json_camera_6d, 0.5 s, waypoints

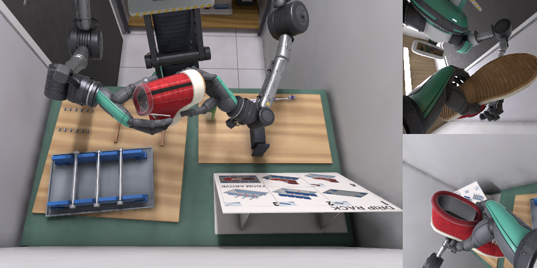R -96 -77 633, 92 -31 25, 33 95 -1, 90, tips 15 -5 124, 21 99 125, 4 99 125, -12 100 122, -27 98 106. L -51 -92 673, -88 23 -42, 29 95 -8, 66, tips 15 -6 125, 21 -87 126, 4 -86 126, -12 -86 121, -27 -88 110. Base. Camera 911, 3 -36 -93
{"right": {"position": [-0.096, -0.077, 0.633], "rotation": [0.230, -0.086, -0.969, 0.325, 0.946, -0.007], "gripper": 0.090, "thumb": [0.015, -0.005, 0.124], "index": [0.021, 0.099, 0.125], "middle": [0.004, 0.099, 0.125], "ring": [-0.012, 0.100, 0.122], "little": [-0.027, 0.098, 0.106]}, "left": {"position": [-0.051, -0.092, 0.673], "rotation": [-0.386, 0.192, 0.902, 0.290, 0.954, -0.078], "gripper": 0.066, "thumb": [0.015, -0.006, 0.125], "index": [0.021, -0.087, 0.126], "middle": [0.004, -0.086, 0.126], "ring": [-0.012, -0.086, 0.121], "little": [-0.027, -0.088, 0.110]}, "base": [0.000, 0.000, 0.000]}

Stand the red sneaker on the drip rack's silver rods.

{"right": {"position": [-0.096, -0.077, 0.633], "rotation": [0.230, -0.087, -0.969, 0.326, 0.946, -0.008], "gripper": 0.079, "thumb": [0.015, 0.000, 0.124], "index": [0.021, 0.093, 0.125], "middle": [0.004, 0.094, 0.125], "ring": [-0.012, 0.096, 0.122], "little": [-0.027, 0.092, 0.108]}, "left": {"position": [-0.051, -0.092, 0.673], "rotation": [-0.389, 0.193, 0.901, 0.289, 0.954, -0.079], "gripper": 0.051, "thumb": [0.013, -0.041, 0.119], "index": [0.020, -0.070, 0.125], "middle": [0.005, -0.076, 0.125], "ring": [-0.012, -0.080, 0.122], "little": [-0.027, -0.089, 0.110]}, "base": [0.000, 0.000, 0.000]}
